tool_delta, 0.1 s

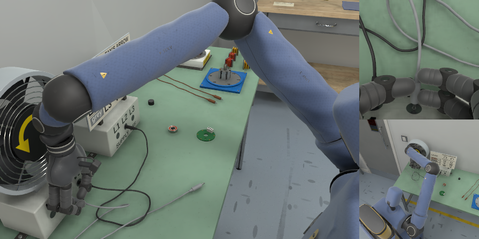R -263 620 528, 1 100 -1, -29 0 -96, 2, tips 0 -16 158, 15 7 160, -15 9 160. Base. Camera 1517, 0 57 82, 100 1 0

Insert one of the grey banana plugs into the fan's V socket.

R498500500500500500498t500522484i500482487m500480486 B500500500
